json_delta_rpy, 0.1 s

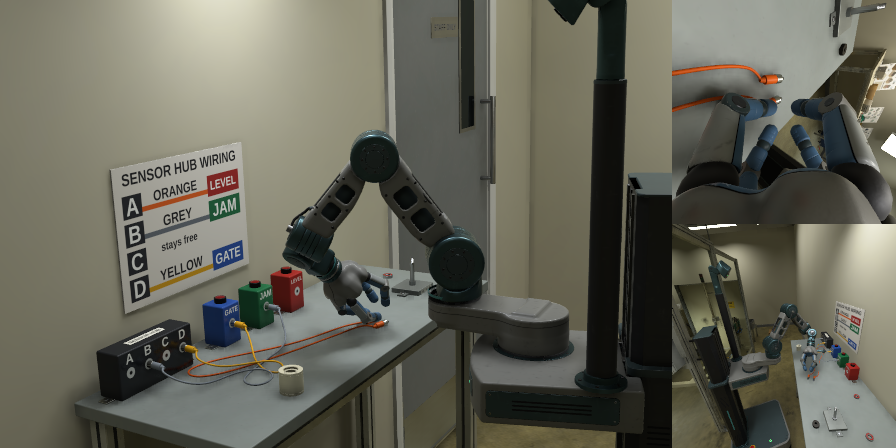R 421 -197 59, -45 -59 -67, -85 5 52, 34, tips 0 -26 158, 26 0 158, 0 27 158, -26 0 157. Base. Camera 35 1632 683, 24 -94 -22, -97 -24 -4

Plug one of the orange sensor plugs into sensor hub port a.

{"arm": {"position": {"x": -2.2, "y": -5.5, "z": -7.2}}}
